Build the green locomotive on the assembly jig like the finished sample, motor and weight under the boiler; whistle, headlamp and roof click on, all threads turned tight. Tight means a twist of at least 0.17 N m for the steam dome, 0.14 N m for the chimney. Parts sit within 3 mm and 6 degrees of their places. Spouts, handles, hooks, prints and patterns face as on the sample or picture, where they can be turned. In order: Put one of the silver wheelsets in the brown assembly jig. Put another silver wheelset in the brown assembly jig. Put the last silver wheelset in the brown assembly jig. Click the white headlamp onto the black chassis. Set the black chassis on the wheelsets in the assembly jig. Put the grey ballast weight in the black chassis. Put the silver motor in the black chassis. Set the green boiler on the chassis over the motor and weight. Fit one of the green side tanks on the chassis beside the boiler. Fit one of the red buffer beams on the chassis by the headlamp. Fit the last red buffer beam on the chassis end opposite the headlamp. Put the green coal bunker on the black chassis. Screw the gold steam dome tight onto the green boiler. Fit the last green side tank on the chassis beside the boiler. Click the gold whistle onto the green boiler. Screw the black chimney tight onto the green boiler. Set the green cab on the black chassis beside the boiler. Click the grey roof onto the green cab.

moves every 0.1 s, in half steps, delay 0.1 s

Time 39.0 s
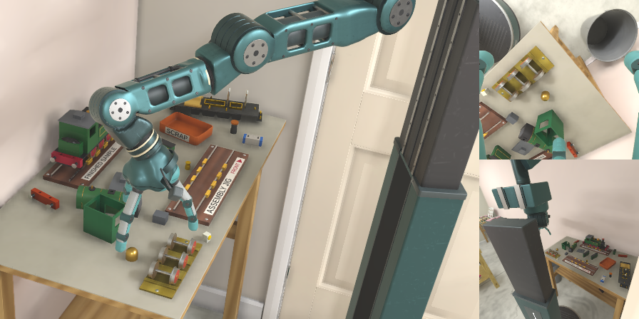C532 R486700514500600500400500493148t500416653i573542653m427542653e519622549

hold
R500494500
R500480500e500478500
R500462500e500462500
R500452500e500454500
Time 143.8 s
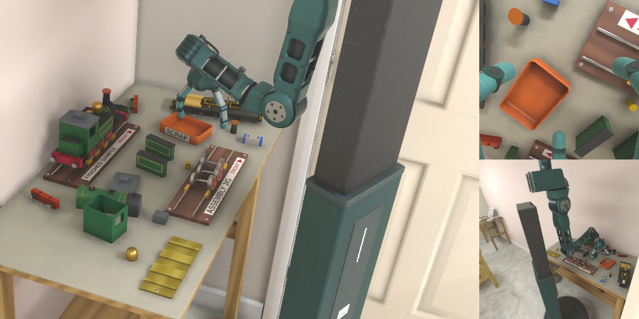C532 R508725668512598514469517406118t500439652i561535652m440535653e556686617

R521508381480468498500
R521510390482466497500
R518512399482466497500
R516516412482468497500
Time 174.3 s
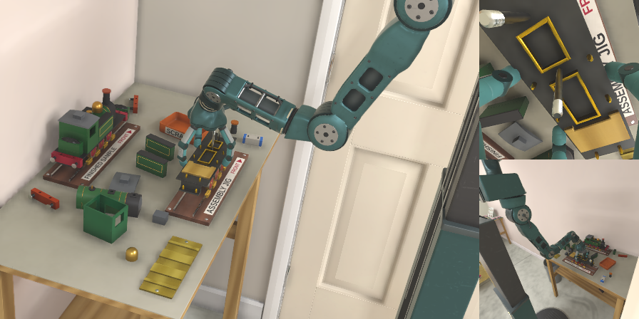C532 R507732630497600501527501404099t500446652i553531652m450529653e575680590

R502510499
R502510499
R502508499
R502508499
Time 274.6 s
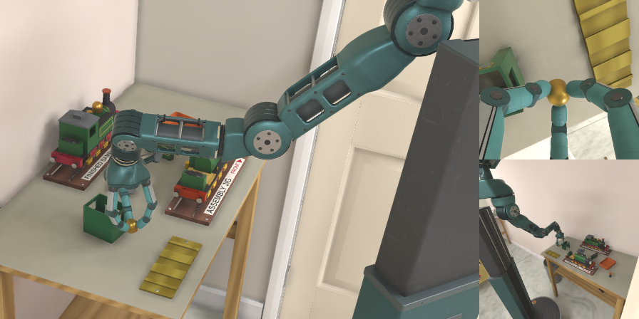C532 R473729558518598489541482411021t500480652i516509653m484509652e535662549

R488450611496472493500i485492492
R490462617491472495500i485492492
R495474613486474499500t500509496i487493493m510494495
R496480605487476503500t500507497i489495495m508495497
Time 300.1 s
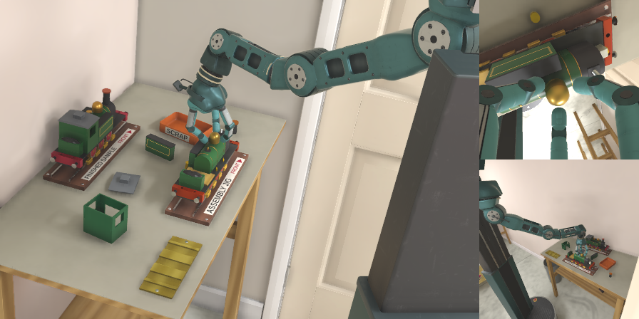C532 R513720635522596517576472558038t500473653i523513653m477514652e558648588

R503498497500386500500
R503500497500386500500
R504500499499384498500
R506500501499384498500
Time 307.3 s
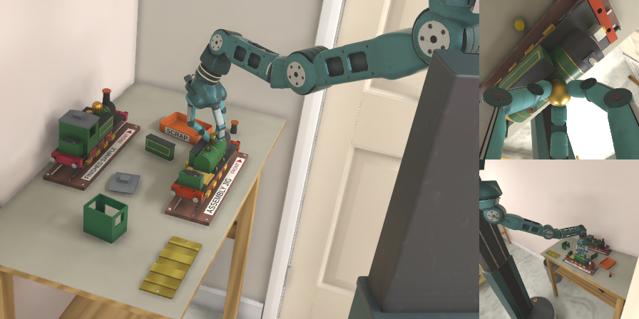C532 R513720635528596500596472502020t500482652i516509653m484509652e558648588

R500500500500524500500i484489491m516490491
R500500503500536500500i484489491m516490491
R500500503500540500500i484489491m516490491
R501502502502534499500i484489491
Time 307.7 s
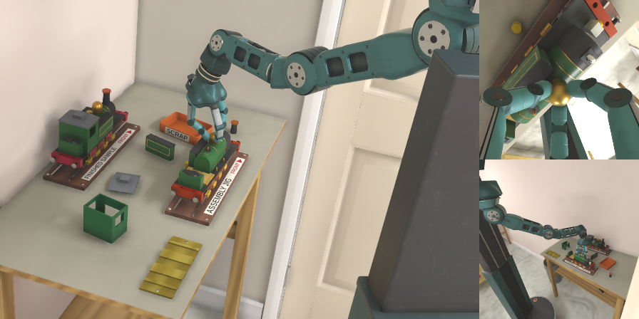C532 R513720635527596495595472486020t500482652i516509653m484509652e558648588

R501502502502520499500t500512494i483488491
Ri483488491m517490490
R504502499500504500500i483488490
Ri483489491
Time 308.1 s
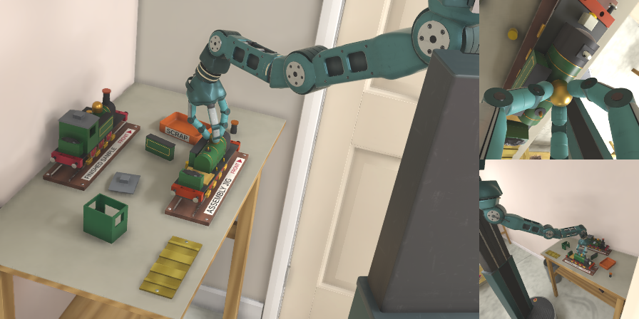C532 R513720635527596493593472476020t500483652i517510653m483510653e558648588

Ri483489491
R502502499500512500500t500513493i480487488m521488487
R503502500500532500500t500514493i479487488m522488487
R503502500500540500500i479487488m522488486
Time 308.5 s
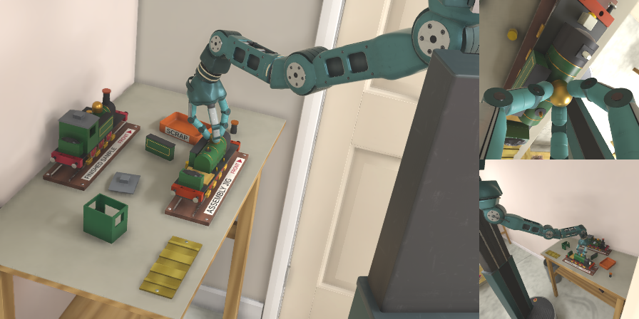C532 R513720636526596492592473471020t500484652i516509653m483510653e558648588

R502502499500528500500i480488488
R501502494i481489489m523487486
hold
hold
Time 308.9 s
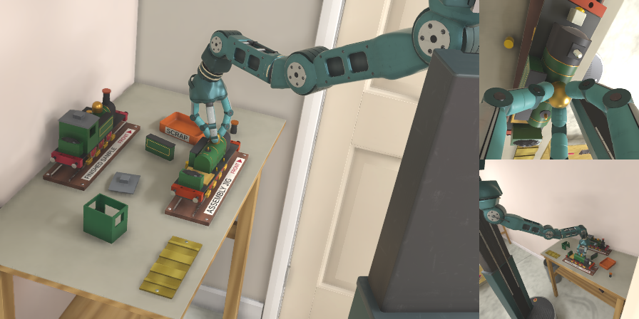C532 R513720636524596488586473458019t500484651i514508652m482511653e558648587

R499502493499492498500t500512494i482490490m523487486
R499502493499480498500t500511494i483491491m522488487
R498502494500474500500t500510495i484492492m521489488
R498502494500476500500i485493492m520489488
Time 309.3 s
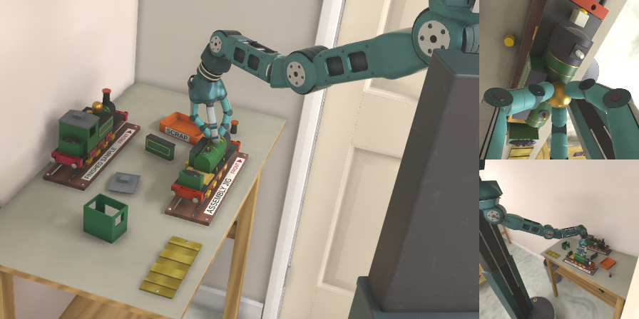C532 R513720636526596491591473468019t500484651i515508652m482511653e558647588

R499502496500484500500t500509496i485493493m520489489
Ri485493493m520489489
Ri485494492m520490489
Ri485494492m520490489
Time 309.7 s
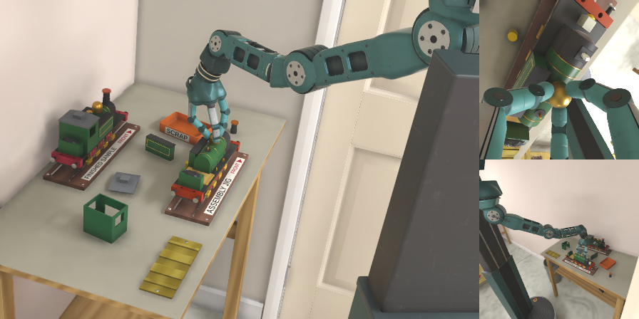C532 R513720636526596493593473475020t500484651i515509652m481511653e558647588

Rt500507497i488496495m515492493
Rt500502499i496499499m505497498
R500500497t500499500i501500500m499500500
R500498497t500499500i501501500
R500496497t500498500i501501500m499501500
R500484497t500498500i502501500m498501500
R500472497502496499500t500494500i506503500m496503500
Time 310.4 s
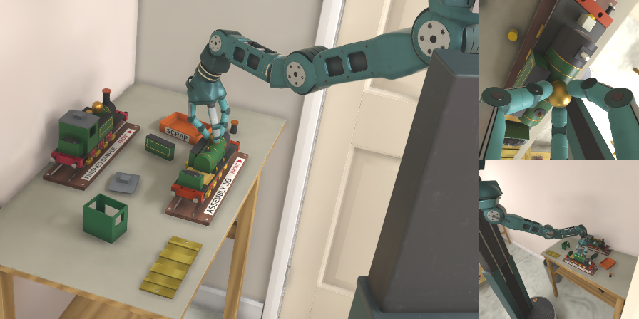C532 R513719636527596493593472475025t500481652i517510653m480512653e558648587

R495468497508478494500t500488500i511506499m492505499
R488474495513458487500t500484500i514508499m488507499
R479478494518436480500t500482501i515509500m486508500
R474480493521424478500t500482500i515509500m484509500
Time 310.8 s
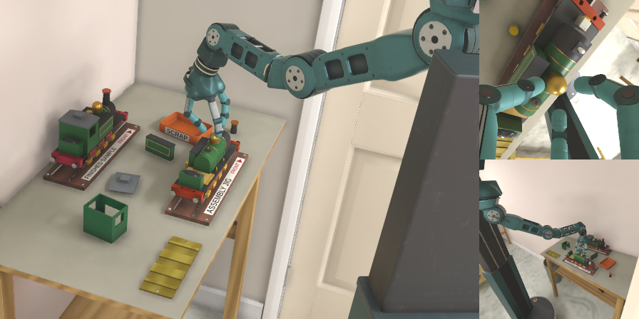C532 R512713635533594504594468492051t500467652i529517652m470517652e555648584

R468484490521416475500t500482500i516509500m484509500
R469490487520412473500t500483500i516509500m484509500
R467496485520408473500t500487500i513507500m488507500
R467502485520408473500t500492500m494504500
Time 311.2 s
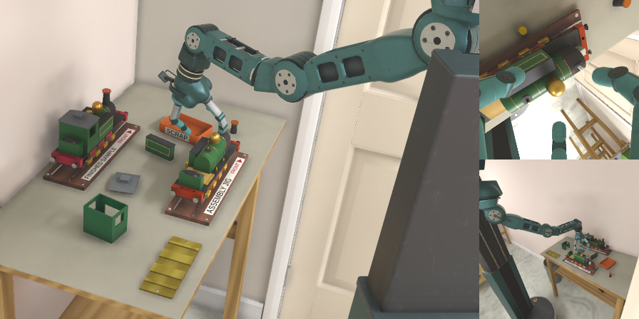C532 R505710634535585540577450540095t500444653i548527653m451528653e551650577

R467508485517408473500
R466510484514410470500
R466514481513410469500
R467514478511410470500
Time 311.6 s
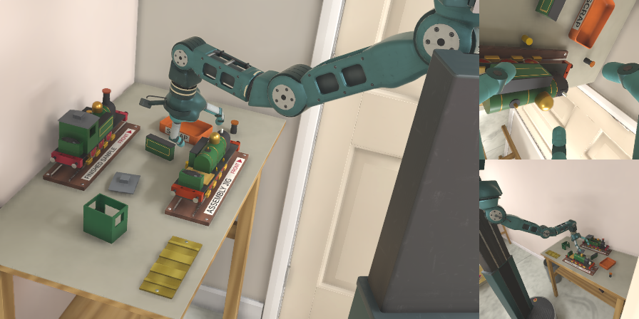C532 R498712631516573566527432568105t500439652i553530653m447530653e550654570

R470514476509408470500
R473514473506410466500
R476514468505410465500
R479512465504410463500
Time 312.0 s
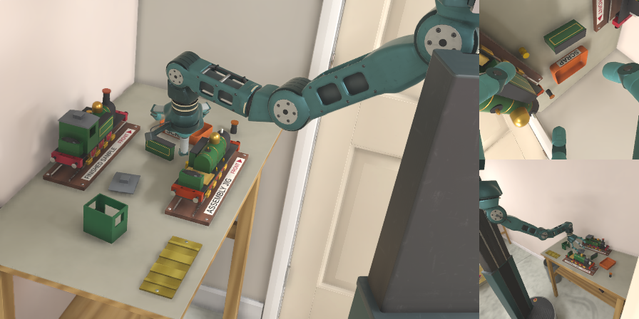C532 R491714626486569571467429562105t500439652i553530652m447530653e551659565

R485510460502410462500
R487506456500412459500
R495506450496414457500
R500502446494414455500
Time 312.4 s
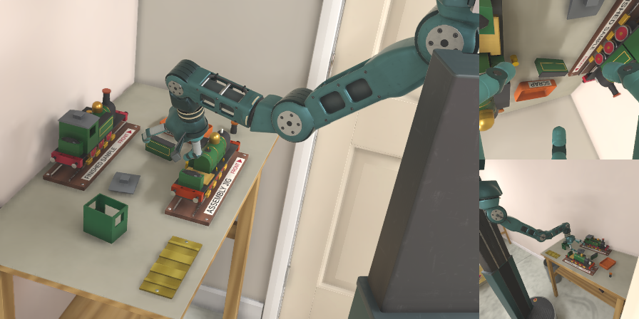C532 R487717618465576555420446524105t500439652i553530652m447530653e553662561

R507500440492416455500
R512498436490418454500
R518498434489424455500
R521498434488430458500
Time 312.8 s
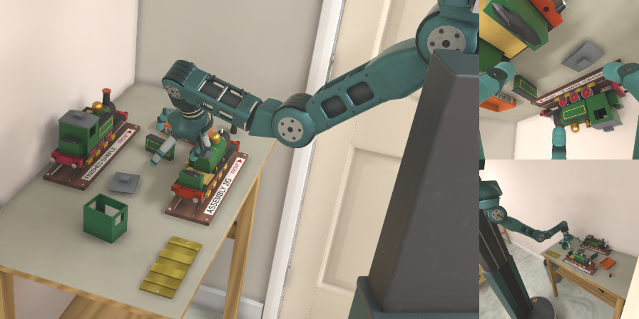C532 R489717604467590528407474473105t500439652i553530652m447530653e552663557

R520498439487438462500
R519498448489446468500
R518498456490454475500
R516500463492462478500
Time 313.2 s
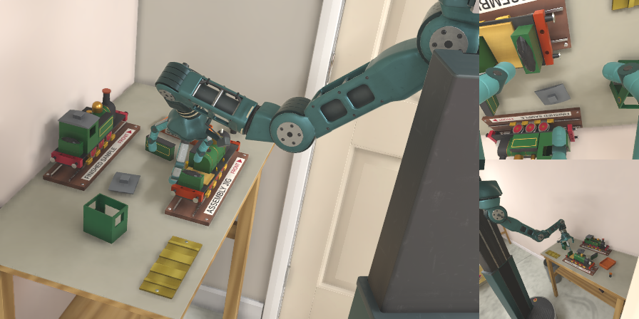C532 R493717592483598510422493438105t500439652i553530652m447530653e552664554

R513500471493472482500
R509500480495482488500
R504500489498490494500
hold
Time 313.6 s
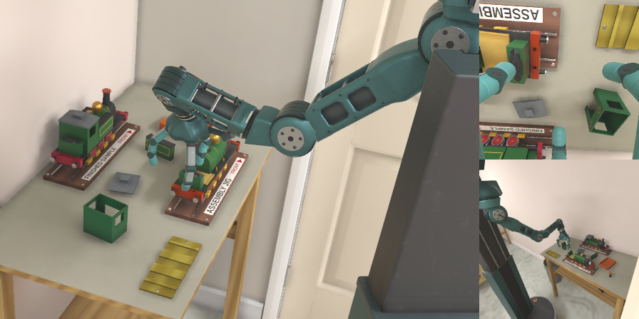C532 R496716586493600503434498425105t500439652i553530652m447530653e552664552

hold
hold
B502500500
B509500500
B520500500
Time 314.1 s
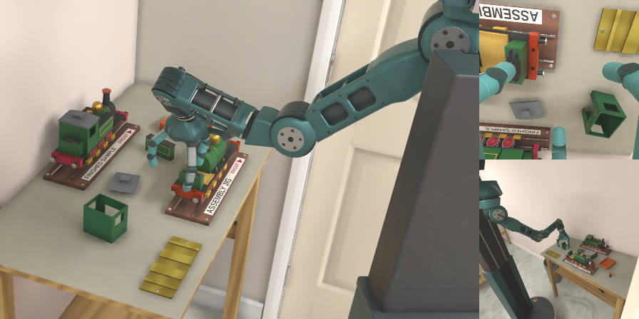C532 R496716587493600503435498424105t500439652i553530652m447530653e551664553

B532500501
B542500502
B550500502
B557500502
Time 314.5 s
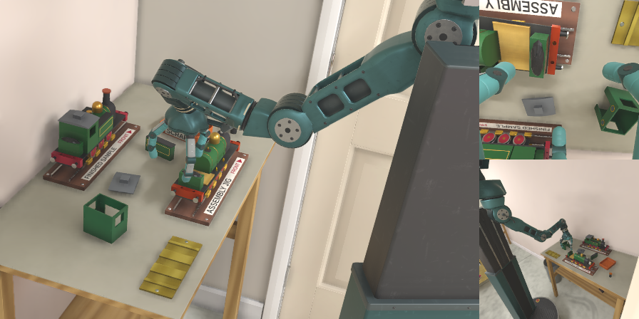C532 R494716600493600503435498424105t500439652i553530652m447530653e549664569

B563500502
B568500501
B571500501
B572500501
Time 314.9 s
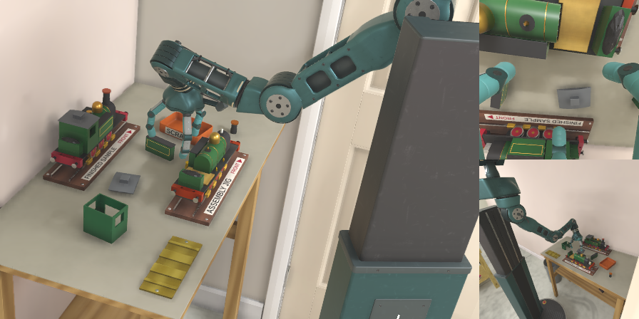C532 R490716626493600503435498424105t500439652i553530652m447530653e545664596

B571500500
B568500500
B564500500
B558500500
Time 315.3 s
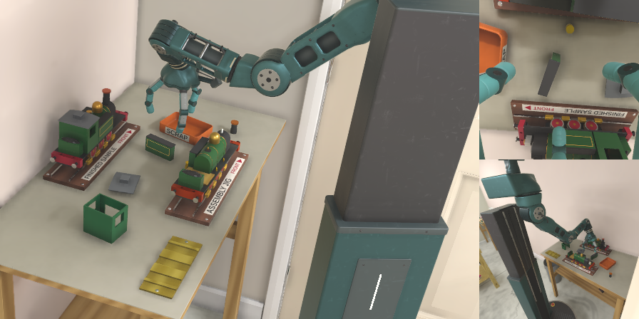C532 R485717656493600503435498424105t500439652i553530652m447530653e541664624

B550500500
B542500500
B532500500
B522500500
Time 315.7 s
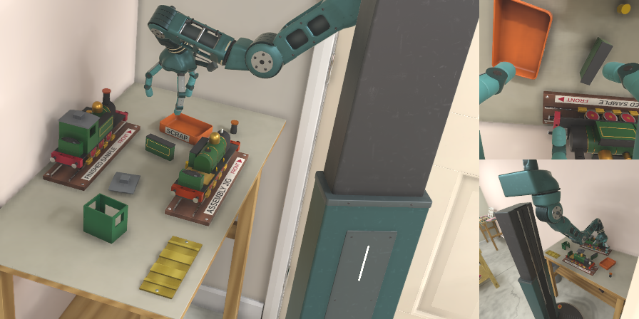C532 R482717676493600503435498424105t500439652i553530652m447530653e538664642

B511500500
hold
hold
hold
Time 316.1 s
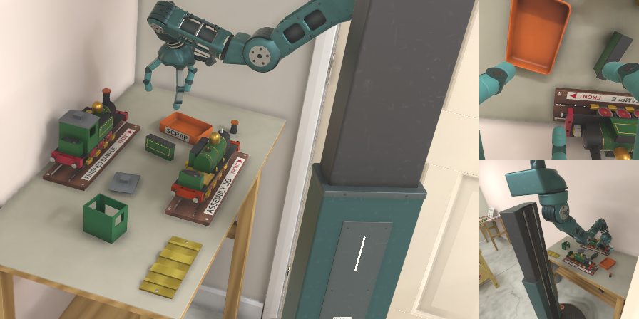C532 R482717679493600503435498424105t500439652i553530652m447530653e537664645

hold
hold
hold
hold
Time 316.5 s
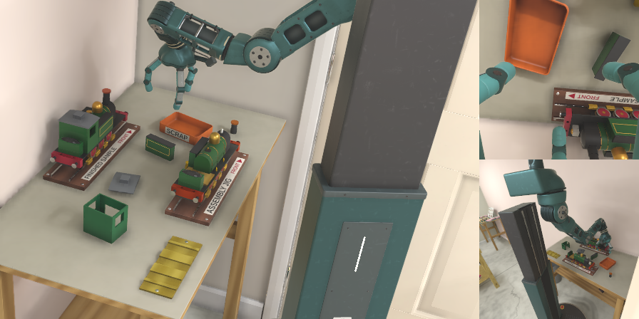C532 R482717679493600503435498424105t500439652i553530652m447530653e537664645

hold
R501510486500496497500
R500522474498494494500
R499536462496490493500
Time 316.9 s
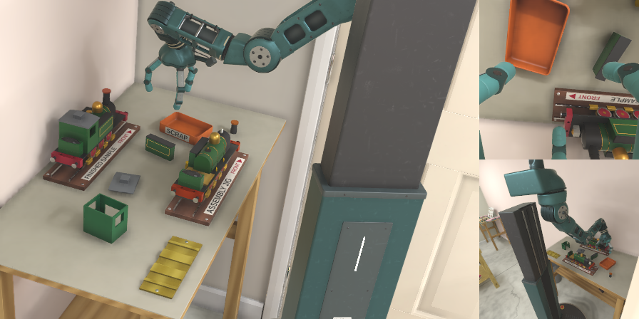C532 R482718677494600503436499423105t500439652i553530652m447530653e537664644

R499544454496486493500
R502550449496484493500
R502550449498486494500
R501546457500488497500
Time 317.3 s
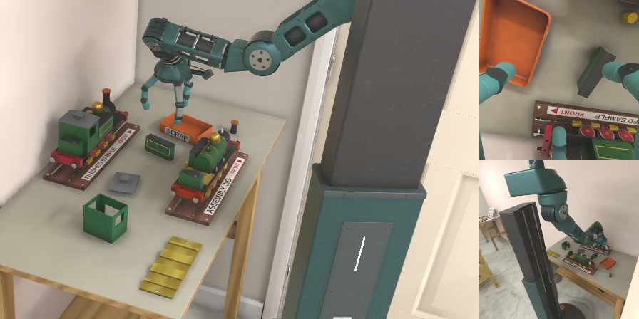C532 R482727668500600500444500417105t500439652i553530652m447530653e537664639

R499540467500490500500
R500532482
R500522490498496501500
R500512497
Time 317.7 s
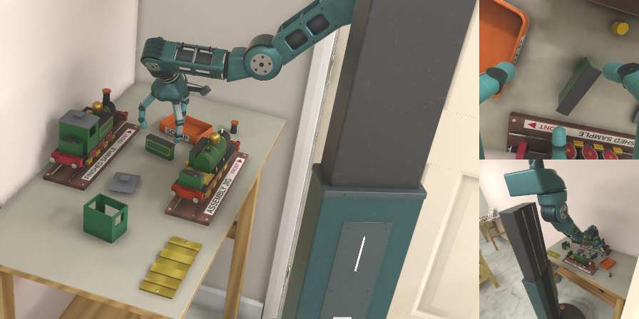C532 R482735662500600500449500414105t500439652i553530652m447530653e537665637

hold
R500500500
hold
R500502500
R500512500
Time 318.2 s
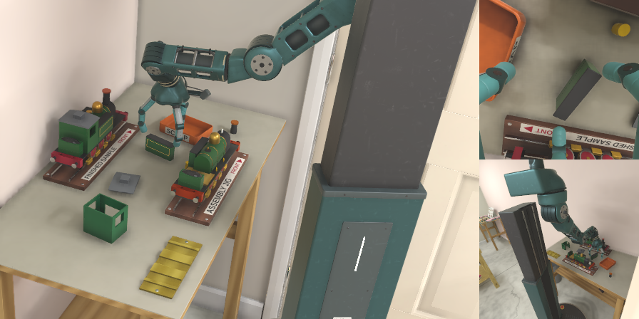C532 R482736662500600500449500414105t500439652i553530652m447530653e537665637

R500524500
R500524500
R500518500
R500512500
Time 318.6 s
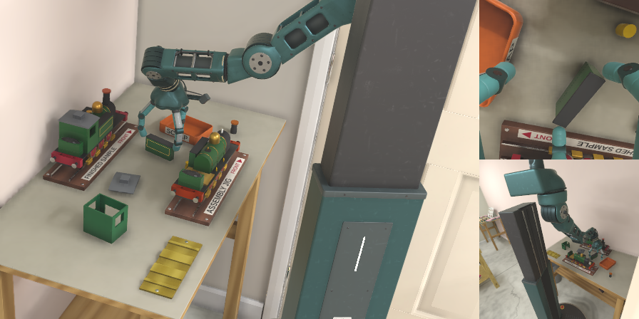C532 R482740662500600500449500414105t500439652i553530652m447530653e536664637

R501508502503502500500
hold
R500502500500500500500
hold
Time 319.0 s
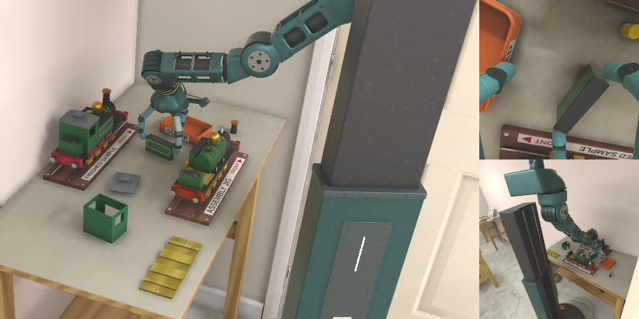C532 R482742662500600501449501414105t500439652i553530652m447530653e535663637

hold
Rt500498500i491495500m509495500
hold
hold
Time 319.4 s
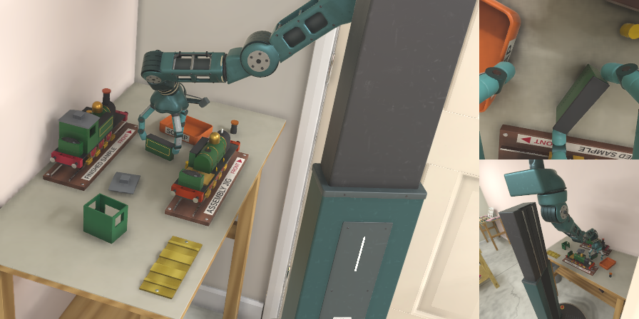C532 R482742662500600500449500414100t500437652i549528653m451528653e535663637

Ri491495500m510494499
Ri486492499m514492498
Ri482490498m517490498
Ri480488497m519489497
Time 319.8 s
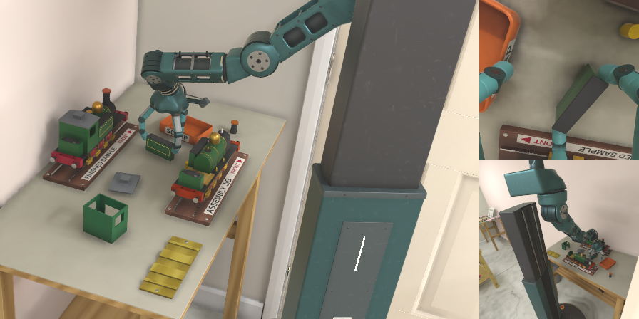C532 R482742662500600500449500414099t500437652i548528653m453527652e535663637

Rm520488497
Ri480488497
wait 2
R500488497499496498500
R502476493495490497500
R506462482491480495500
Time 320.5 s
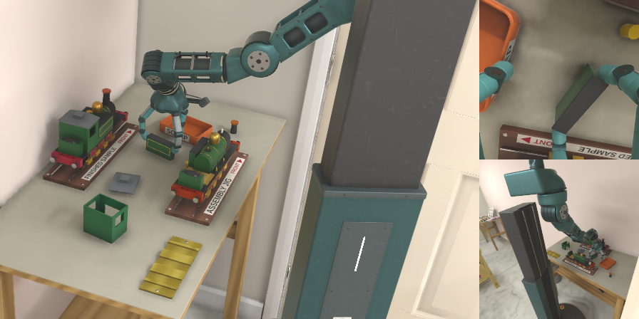C532 R482740661501600500451500413098t500437652i548527652m453527652e536664637

R511452470486472493500
R516438456482460491500
R522426445480452491500
R528420433478442495500
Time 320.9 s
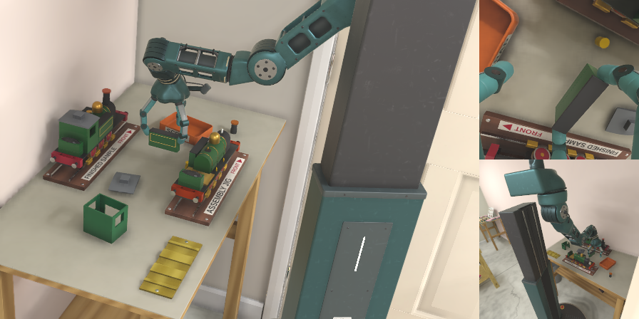C532 R485727652508599489476491403098t500437652i548527652m453527652e542669634

R534418425479434499500
R543426420480426504500
R552436421482424510500
R565454428486422514500
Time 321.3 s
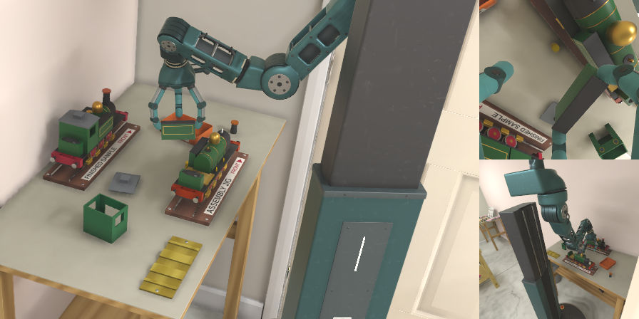C532 R492714638514597481519479404098t500437652i547527652m453527652e552676629

R576472438490422516500
R578490456496422514500
R569504474503424513500
R550516492511430517500
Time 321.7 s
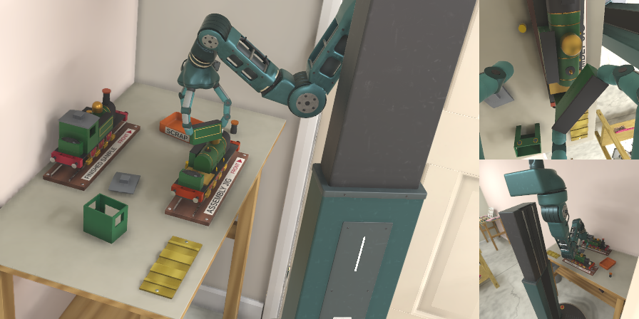C532 R507709627513598484569480430098t500437652i547527652m453527652e571683627

R534522503514438520500
R519526508514452520500
R511530507512464518500
R504538505509480511500
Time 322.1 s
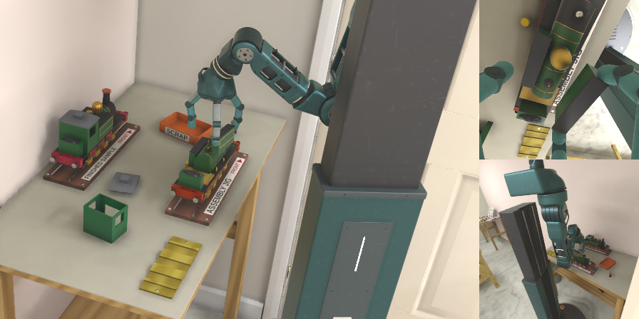C532 R514713628504600498593496463098t500437652i547527652m453527652e588686628

R503544503503492503500
R498540501
R498528501
R500514500
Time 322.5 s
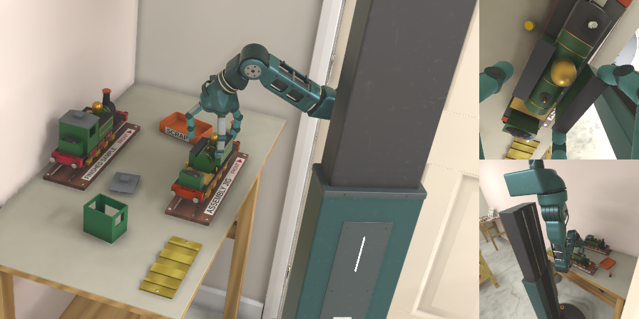C532 R514722628501600500595499469098t500437652i547527652m453527652e592686628

hold
hold
R500500500
hold
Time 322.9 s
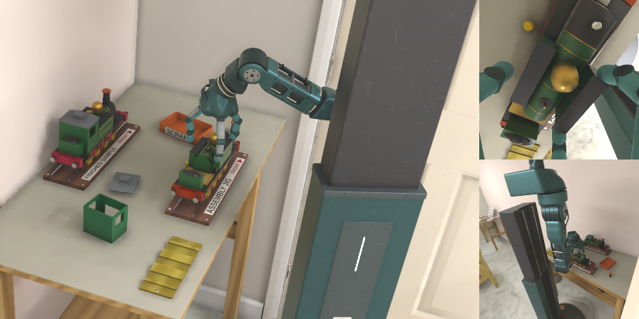C532 R514723628501600500595499469098t500437652i547527652m453527652e592686628

R497504503
R495508504
R495510504
R498510501
